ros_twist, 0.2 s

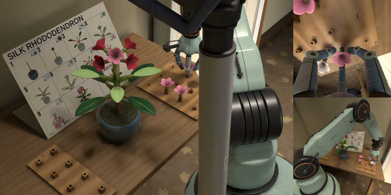R 415 -381 49, 0 0 -100, 54 -84 0, 34, tips 0 -26 146, 21 12 146, -21 12 146. Base. Camera -293 659 1016, 49 -56 -66, -75 -66 0

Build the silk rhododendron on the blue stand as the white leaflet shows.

twist: {linear: {x: 0.000, y: -0.001, z: -0.025}, angular: {x: 0.00, y: 0.00, z: 0.00}}
gripper: {position: 0.020}
thumb: {thumb_x: 0.000, thumb_y: 0.024, thumb_z: -0.001}
index: {index_x: -0.019, index_y: -0.013, index_z: -0.002}
middle: {middle_x: 0.019, middle_y: -0.012, middle_z: -0.002}
cmd_vel: {linear: {x: 0.000, y: 0.000}, angular: {z: 0.00}}
